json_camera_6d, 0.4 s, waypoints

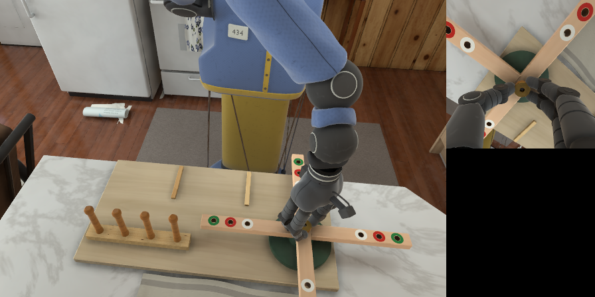R 189 171 751, 1 70 72, -87 35 -33, 18, tips 0 -21 175, 15 19 177, -15 21 177. Base. Camera 764, 0 -69 -72
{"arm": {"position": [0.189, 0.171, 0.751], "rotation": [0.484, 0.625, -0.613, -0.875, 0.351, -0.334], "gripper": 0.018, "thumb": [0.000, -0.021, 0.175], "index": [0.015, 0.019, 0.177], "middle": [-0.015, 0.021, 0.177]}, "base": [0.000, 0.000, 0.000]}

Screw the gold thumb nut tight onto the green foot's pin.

{"arm": {"position": [0.189, 0.172, 0.750], "rotation": [-0.329, 0.676, -0.659, -0.944, -0.234, 0.232], "gripper": 0.003, "thumb": [0.000, 0.000, 0.166], "index": [0.015, 0.003, 0.170], "middle": [-0.015, 0.004, 0.171]}, "base": [0.000, 0.000, 0.000]}
